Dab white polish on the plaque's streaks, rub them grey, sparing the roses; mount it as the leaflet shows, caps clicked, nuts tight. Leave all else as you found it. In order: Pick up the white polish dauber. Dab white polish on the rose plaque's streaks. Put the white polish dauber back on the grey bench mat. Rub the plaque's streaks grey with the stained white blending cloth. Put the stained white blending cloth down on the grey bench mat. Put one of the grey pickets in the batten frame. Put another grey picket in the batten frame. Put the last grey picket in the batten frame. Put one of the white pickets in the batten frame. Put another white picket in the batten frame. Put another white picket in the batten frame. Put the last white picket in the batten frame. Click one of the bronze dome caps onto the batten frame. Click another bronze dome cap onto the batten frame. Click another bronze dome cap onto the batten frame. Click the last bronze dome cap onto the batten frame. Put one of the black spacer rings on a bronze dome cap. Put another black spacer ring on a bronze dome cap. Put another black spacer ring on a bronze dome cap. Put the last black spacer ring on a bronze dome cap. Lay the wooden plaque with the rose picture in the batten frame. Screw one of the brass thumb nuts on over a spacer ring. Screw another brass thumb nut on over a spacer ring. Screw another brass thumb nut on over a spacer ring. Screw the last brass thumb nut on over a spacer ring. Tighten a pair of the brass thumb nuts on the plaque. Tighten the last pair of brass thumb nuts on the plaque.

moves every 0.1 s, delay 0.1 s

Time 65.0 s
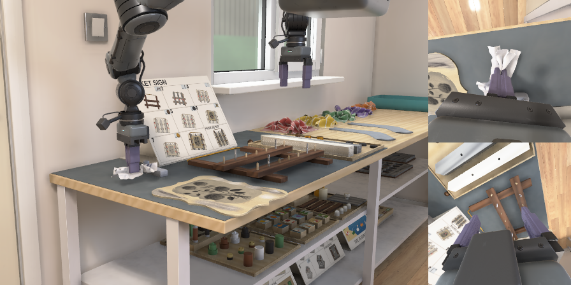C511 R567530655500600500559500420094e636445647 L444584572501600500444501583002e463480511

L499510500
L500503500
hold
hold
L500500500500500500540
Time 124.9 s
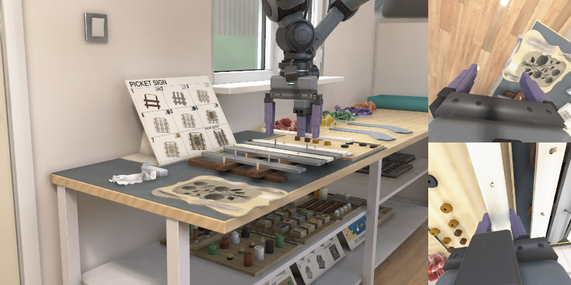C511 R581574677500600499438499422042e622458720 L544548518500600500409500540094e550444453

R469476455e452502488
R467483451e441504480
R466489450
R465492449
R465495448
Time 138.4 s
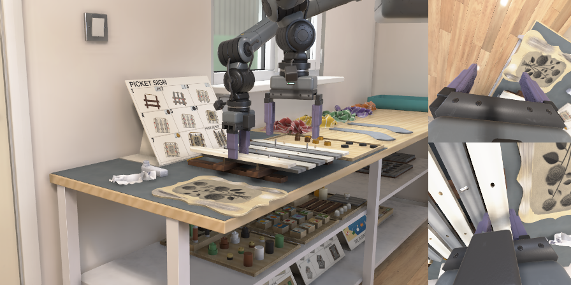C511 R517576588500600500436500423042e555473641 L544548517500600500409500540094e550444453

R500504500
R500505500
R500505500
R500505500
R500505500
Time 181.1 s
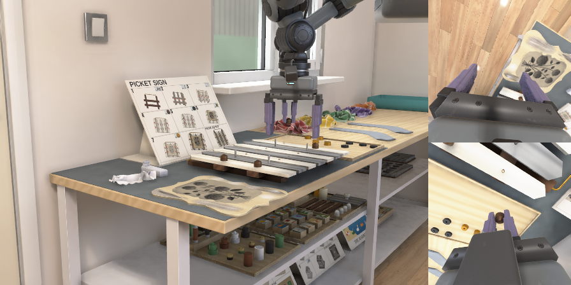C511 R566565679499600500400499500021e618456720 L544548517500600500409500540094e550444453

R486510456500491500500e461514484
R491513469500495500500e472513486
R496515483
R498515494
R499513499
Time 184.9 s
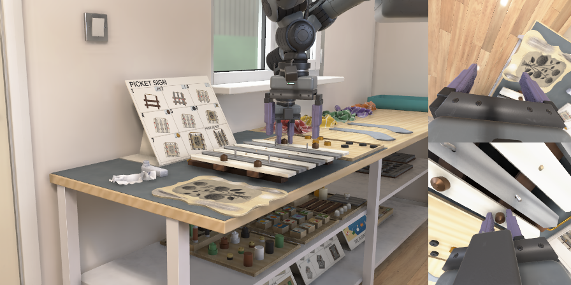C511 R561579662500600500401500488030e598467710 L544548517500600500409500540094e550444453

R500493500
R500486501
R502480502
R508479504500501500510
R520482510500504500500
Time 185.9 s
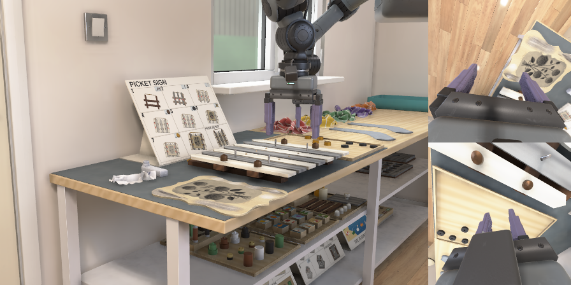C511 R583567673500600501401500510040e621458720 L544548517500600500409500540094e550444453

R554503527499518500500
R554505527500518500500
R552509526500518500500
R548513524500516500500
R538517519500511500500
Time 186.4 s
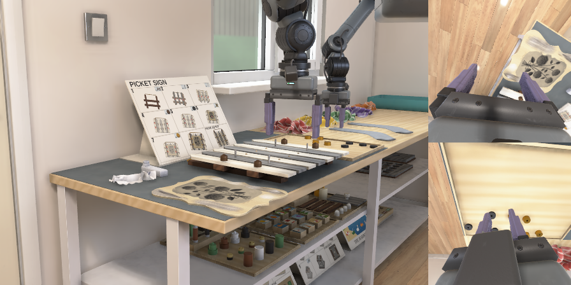C511 R613570688500600500410500544040e652446720 L544548517500600500409500540094e550444453

R525521513500506500500
R512520506
R503516501
R500509500
hold
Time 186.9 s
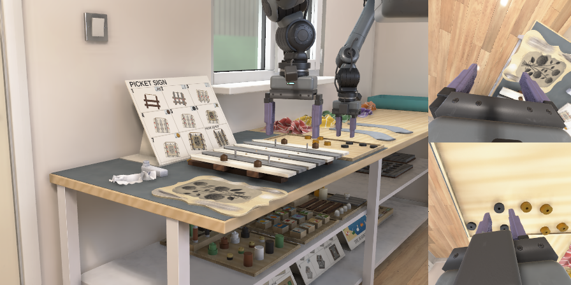C511 R622579692500600500414500551040e655446720 L544548517500600500409500540094e550444453

hold
R501508500
R501516500
R501519500
R501517501
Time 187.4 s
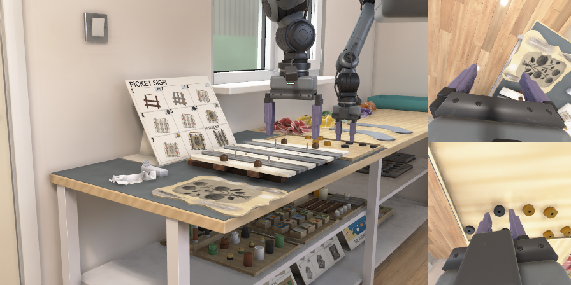C511 R622584693500600500414500551040e652449720 L544548517500600500409500540094e550444453

R501511500
R500505499
R500502501
hold
hold
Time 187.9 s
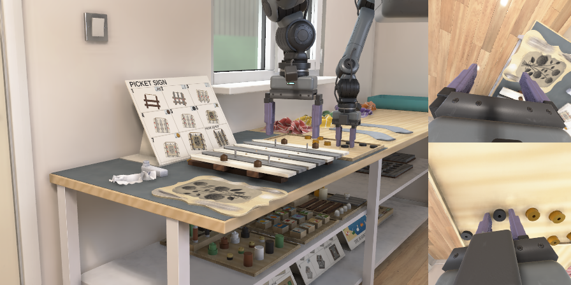C511 R622589693500600500414500551040e648452720 L544548517500600500409500540094e550444453

R500500499500500501475
hold
hold
hold
hold
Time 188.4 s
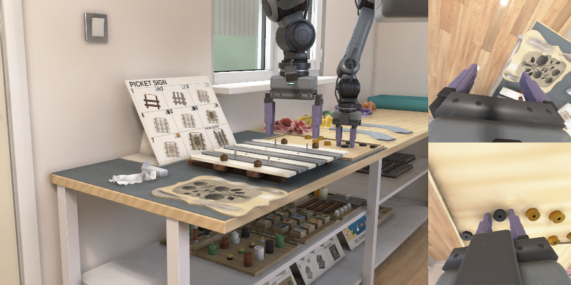C511 R622589693499600500414500551036e649452720 L544548517500600500409500540094e550444453

hold
hold
hold
R500493500
R499484499
R496475496
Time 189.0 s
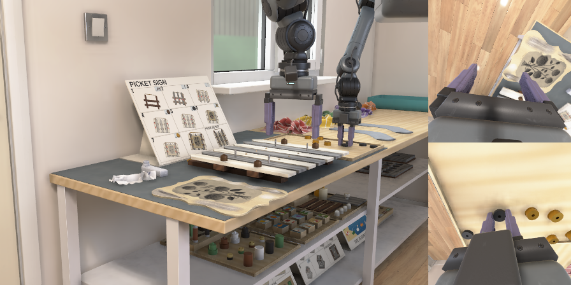C511 R622586693499600500414499551027e649451720 L544548517500600500409500540094e550444453

R491469488500498499500
R480469475500494499500
R469473463500490500500
R464479456500486500500
R462484453500483500500
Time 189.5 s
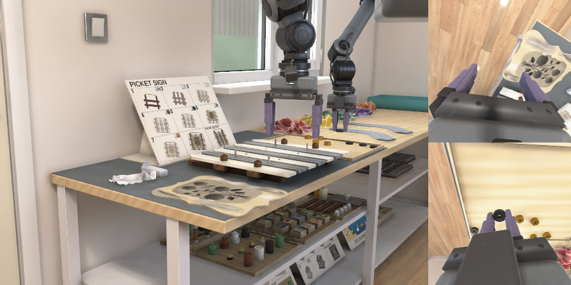C511 R612571680499600500409499541027e652447720 L544548517500600500409500540094e550444453

R461488452500482500500e440528501
R461490452500483500500
R460491454500483500500
R461493452500482499500
R461495452500482499500
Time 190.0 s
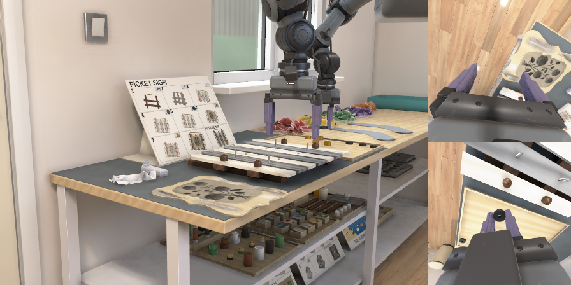C511 R591565654500600500400500508027e620462718 L544548517500600500409500540094e550444453

R461496452500483500500
R461497452500483500500e430504458
R462498451500483500500e431494453
R460499452500482500500e439489450
R461500452500482500500e451493449
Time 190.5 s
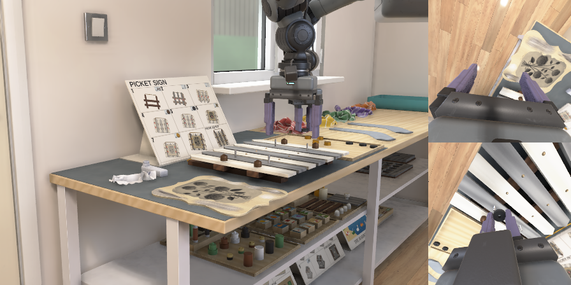C511 R569563627500600500403500475027e581468698 L544548517500600500409500540094e550444453

R461501452500483500500e462498450
R462502452500483500500e469500451
R463504454500484501500e475501452
R466506457499487501500e481502455
R471507464499492500500
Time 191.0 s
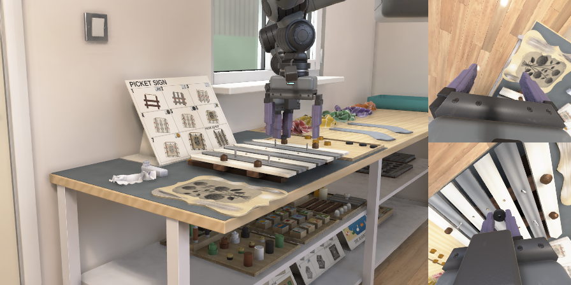C511 R548565601500600500416500446027e560466669 L544548517500600500409500540094e550444453

R477507473500495500500
R485509482
R491510489
R496510495
R499508499
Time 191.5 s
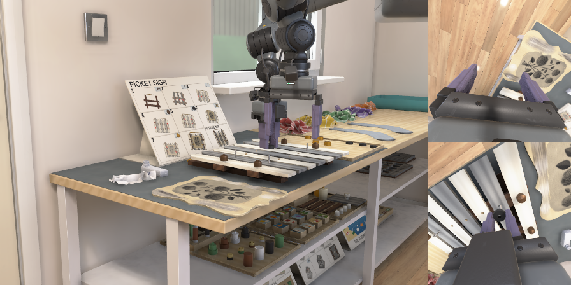C511 R539569589500600500420500440027e555468654 L544548517500600500409500540094e550444453

R500506500
R500504500
R500503500
hold
hold
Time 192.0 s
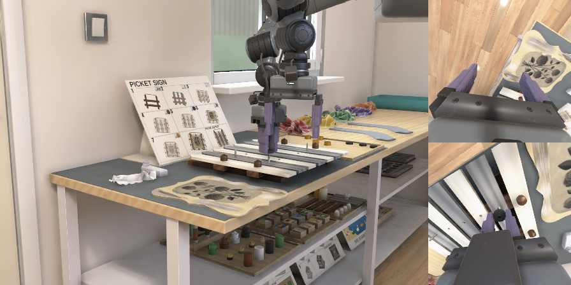C511 R539572589500600500420500440027e556470652 L544548517500600500409500540094e550444453

hold
R500501500
hold
R501502500
R500504500
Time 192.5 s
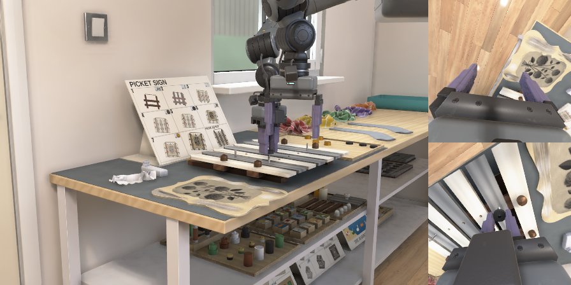C511 R539572589500600500420500440027e556470652 L544548517500600500409500540094e550444453

R500505500
R500505500
R500505500
R500505500
R500505500
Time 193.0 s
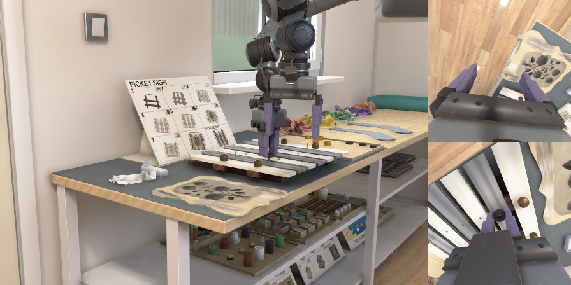C511 R539575589500600500420500440027e556472652 L544548517500600500409500540094e550444453

R500506500
R500506500
R500505500
R500505500
R500506500
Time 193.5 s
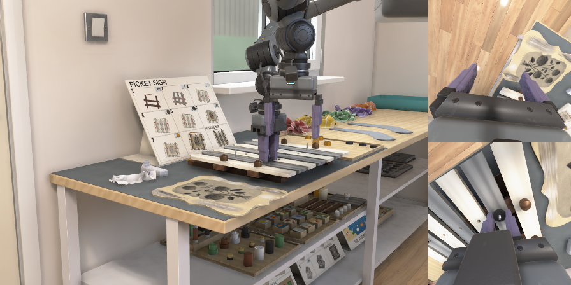C511 R539578589500600500420500440027e557474651 L544548517500600500409500540094e550444453

R500506500
R500505500
R500505500
R500500500
hold
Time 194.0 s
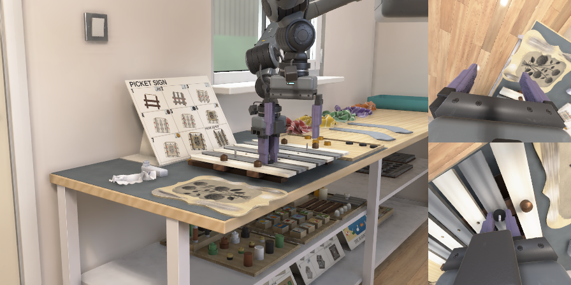C511 R539580589500600500420500440027e557475651 L544548517500600500409500540094e550444453

hold
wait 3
R500500500500500500510
R500500500500500500509
hold
hold
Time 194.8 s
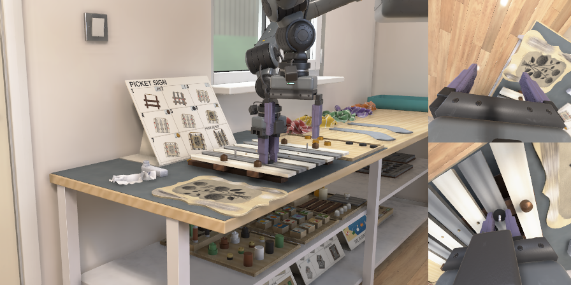C511 R539580589500600500420500440029e557475651 L544548517500600500409500540094e550444453

hold
hold
hold
hold
R500493500
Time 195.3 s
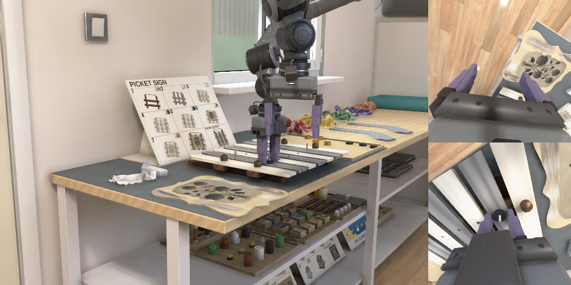C511 R539580589500600500420500440036e557475651 L544548517500600500409500540094e550444453

R500485501
R501481503
R505481506500500500504
R513485516500501500500
R521490528500503500500
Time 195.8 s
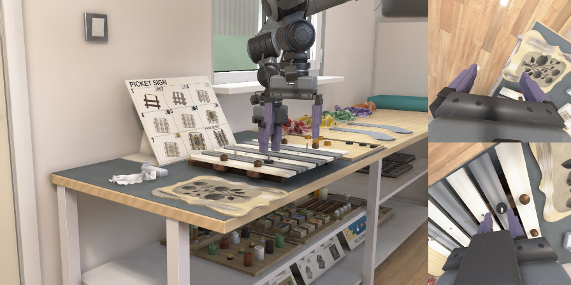C511 R540571591500600500420500440036e556471654 L544548517500600500409500540094e550444453

R529493538500507500500
R534494544500510500500
R537495548500513499500e523495549
R538497549500515499500e528494550
R538498549500516500500e535496550
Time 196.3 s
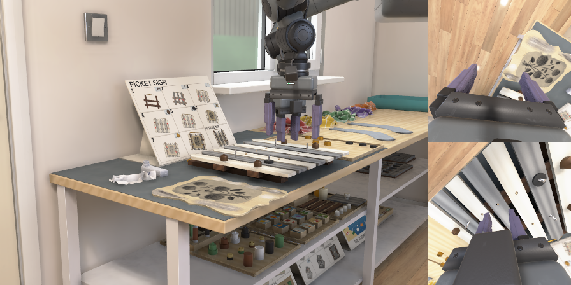C511 R558567614500600500410500456040e565469678 L544548517500600500409500540094e550444453

R539499549500516500500e541496549
R539499549500516499500e546494547
R538500549500516499500e552491546
R538500549500516500500e559489542
R538500549500516500500e566486538
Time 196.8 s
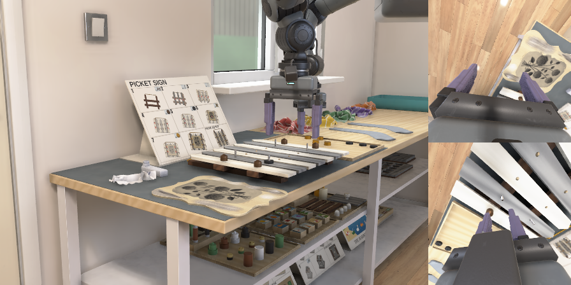C511 R579567642500600500401500486040e589465705 L544548517500600500409500540094e550444453

R538501549500516500500e572483532
R539502549500516500500e577480525
R539503549500516500500
R538503550500516500500
R538503550500516500500
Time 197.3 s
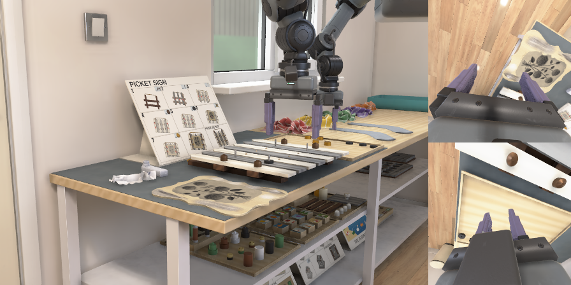C511 R600568669500600500401500517040e629455721 L544548517500600500409500540094e550444453

R538504549500516500500
R538506549500516500500
R537507549500515500500
R536508546500512500500e535485489
R533510542500509500500e524491492
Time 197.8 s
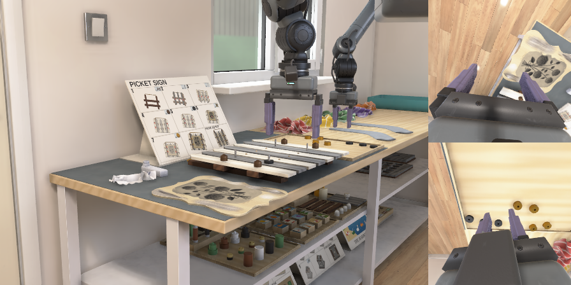C511 R621571696500600500410500544040e661442718 L544548517500600500409500540094e550444453

R525513532500506500500e508494496
R516515522e494499502
R508517511
R502515503
R500509500
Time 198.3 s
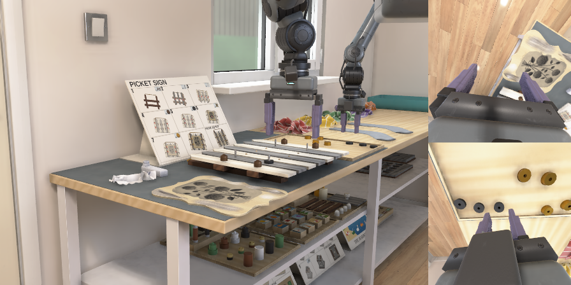C511 R631579709500600499414500551040e665441717 L544548517500600500409500540094e550444453

hold
hold
hold
R499508499500495500500
R499516498500491500500
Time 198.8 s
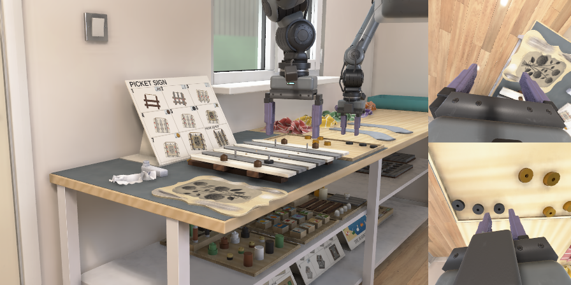C511 R631580709500600500413500550040e663442717 L544548517500600500409500540094e550444453

R499518498500491500500
R501517499501494500500
R500511500501497500500
R500505500
hold
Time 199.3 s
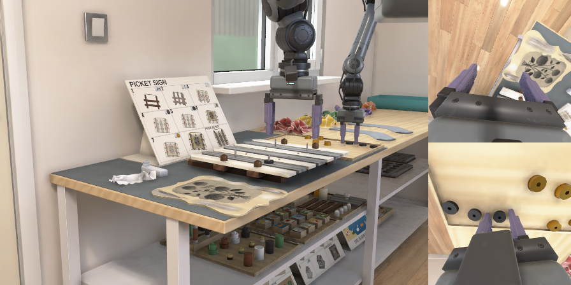C511 R631588708500600500408500539040e655447720 L544548517500600500409500540094e550444453

hold
R500500500500500500475
hold
hold
hold
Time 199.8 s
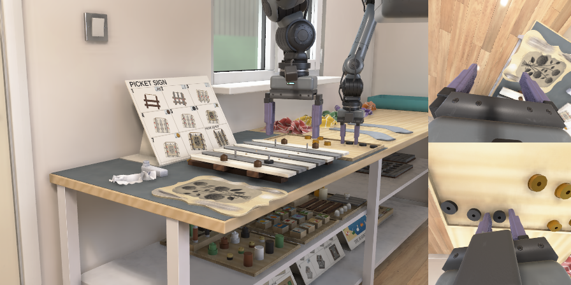C511 R631589709500600500408500539040e654448720 L544548517500600500409500540094e550444453

hold
hold
hold
hold
R500492499
R499483499
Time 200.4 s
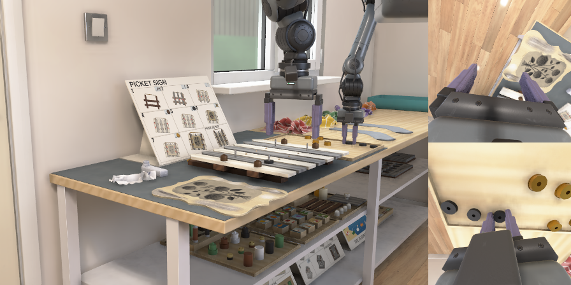C511 R631588708500600500408500539027e654448720 L544548517500600500409500540094e550444453

R494475495e515485497
R486469488500498500500
R473470476499495500500
R461475467499492500500
R455480461500489500500
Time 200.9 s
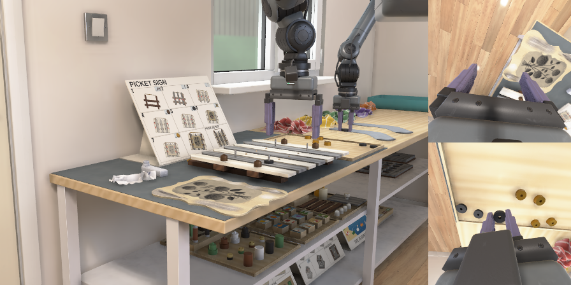C511 R622574701500600500406500534027e661441718 L544548517500600500409500540094e550444453

R453485460500487500500
R453488459500486500500
R452490459500486500500
R452492458500486499500
R452494458500486499500
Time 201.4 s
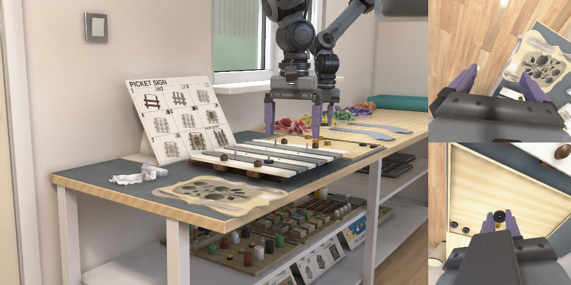C511 R596566678500600500400500510027e643451721 L544548517500600500409500540094e550444453

R452495458500486500500
R452495459500486500500e432518485
R452496459500486500500
R452497459500486500500
R452498458500486500500
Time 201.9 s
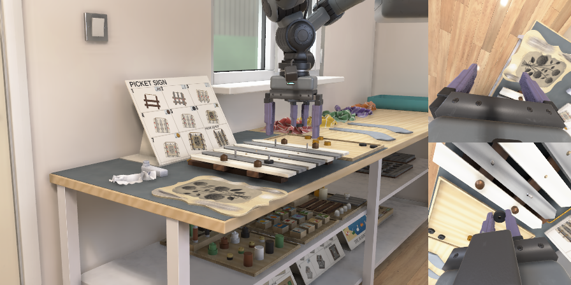C511 R570563655500600500402500483027e606462715 L544548517500600500409500540094e550444453

R452499458500486500500
R452500458500486500500e449506461
R452501458500486501500e453503458
R452502458500486501500e457501456
R453503459500487500500
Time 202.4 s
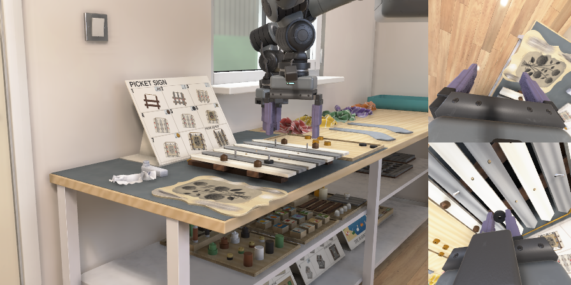C511 R543563632500600500410500457027e577467694 L544548517500600500409500540094e550444453

R454503460500488500500
R456505462500490501500
R463507468500493501500
R472507475499496501500
R481508484
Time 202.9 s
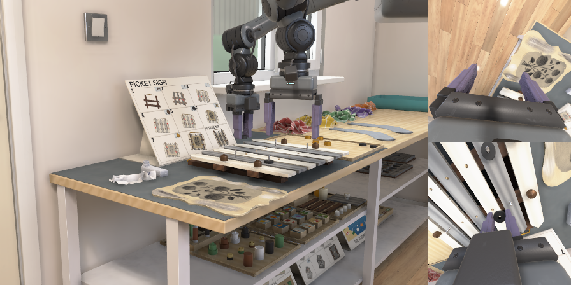C511 R520566612500600500419500441027e560468668 L544548517500600500409500540094e550444453

R488510490500499500500
R494510495
R498509498
R500507501
R500504501
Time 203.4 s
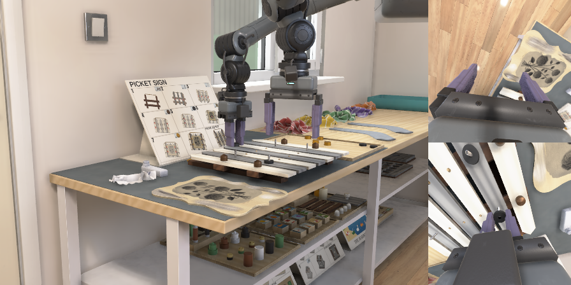C511 R515571608500600500420500440027e557471659 L544548517500600500409500540094e550444453

R500502500
R500502500
hold
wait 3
R501500500
R502502500
